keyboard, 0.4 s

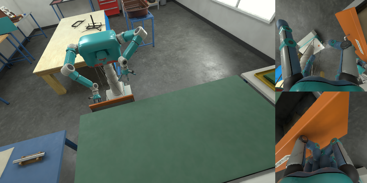R -547 1064 752, 18 66 -73, -24 74 62, 0, tips 0 -9 74, 10 0 60, 0 3 66, -10 0 60. L -221 888 959, 0 100 0, 34 0 -94, 53, tips 0 34 123, 93 0 112, 0 -33 123, -92 0 112. Base. Camera 1190, -9 76 65, 99 12 0

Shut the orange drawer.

R> index 0 0 1 middle 0 -1 0 ring 1 0 1 B 11 0 0.0
